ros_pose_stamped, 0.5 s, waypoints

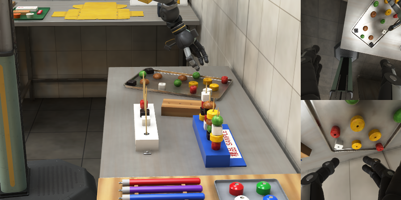R 667 -338 114, 46 -27 -84, 51 86 1, 52, tips 0 -35 145, 23 106 126, 0 34 147, -23 33 146. L 483 -54 404, 0 0 -100, 0 -100 0, 126, tips 0 76 145, 23 -74 147, 0 -74 147, -23 -74 147. Base. Camera 111 -2166 717, 18 91 -37, 98 -19 0
right_pose: {position: {x: 0.6674, y: -0.3381, z: 0.1141}, orientation: {x: 0.254, y: 0.926, z: -0.070, w: 0.269}}
right_gripper: {position: 0.0516}
right_thumb: {thumb_x: 0.0000, thumb_y: -0.0350, thumb_z: 0.1449}
right_index: {index_x: 0.0230, index_y: 0.1058, index_z: 0.1261}
right_middle: {middle_x: 0.0000, middle_y: 0.0343, middle_z: 0.1466}
right_ring: {ring_x: -0.0230, ring_y: 0.0326, ring_z: 0.1465}
left_pose: {position: {x: 0.4834, y: -0.0542, z: 0.4042}, orientation: {x: -1.000, y: 0.000, z: 0.001, w: 0.001}}
left_gripper: {position: 0.1261}
left_thumb: {thumb_x: 0.0000, thumb_y: 0.0757, thumb_z: 0.1449}
left_index: {index_x: 0.0230, index_y: -0.0740, index_z: 0.1466}
left_middle: {middle_x: 0.0000, middle_y: -0.0740, middle_z: 0.1466}
left_ring: {ring_x: -0.0230, ring_y: -0.0740, ring_z: 0.1466}
base: {forward: 0.0000, left: 0.0000, turn_left: 0.000}

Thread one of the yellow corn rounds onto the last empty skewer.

right_pose: {position: {x: 0.7239, y: -0.2755, z: 0.0709}, orientation: {x: 0.267, y: 0.921, z: -0.079, w: 0.273}}
right_gripper: {position: 0.0518}
right_thumb: {thumb_x: 0.0000, thumb_y: -0.0348, thumb_z: 0.1449}
right_index: {index_x: 0.0230, index_y: 0.1059, index_z: 0.1260}
right_middle: {middle_x: 0.0000, middle_y: 0.0347, middle_z: 0.1467}
right_ring: {ring_x: -0.0230, ring_y: 0.0332, ring_z: 0.1470}
left_pose: {position: {x: 0.4831, y: -0.0540, z: 0.4043}, orientation: {x: -1.000, y: 0.000, z: 0.001, w: 0.001}}
base: {forward: 0.0000, left: 0.0001, turn_left: 0.000}
